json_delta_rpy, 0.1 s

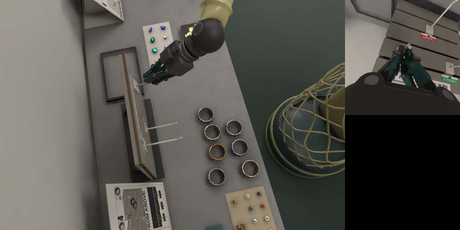R 919 -309 316, 69 -16 -70, 22 97 -1, 4. Base. Camera 994 88 1063, -10 -32 -94, -91 41 -4

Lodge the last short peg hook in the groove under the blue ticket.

{"arm": {"position": {"x": 0.0, "y": 0.7, "z": -3.8}, "rotation": {"roll": -0.8, "pitch": -2.5, "yaw": 0.2}, "grip": 0.00}}
